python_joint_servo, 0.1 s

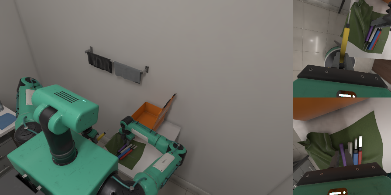R joints 71 11 -92 91 71 -85 88, 524 52 31, 0 0 -100, -13 -99 0, 20. L joints 96 61 -123 143 -123 58 -90, 375 207 95, 19 -21 -96, 0 -98 21, 15. Torso joints 652. Base. Camera -138 -368 1063, 72 33 -61, 49 -87 10
right.servo_j([1.237, 0.200, -1.607, 1.595, 1.233, -1.475, 1.544])
right.gripper.move(0.020)
left.servo_j([1.676, 1.070, -2.152, 2.489, -2.147, 1.017, -1.563])
left.gripper.move(0.015)
torso.move(0.652)
base.move(0.000, 0.000, 0.000)

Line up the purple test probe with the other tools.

right.servo_j([1.232, 0.201, -1.610, 1.594, 1.228, -1.470, 1.543])
left.gripper.move(0.009)
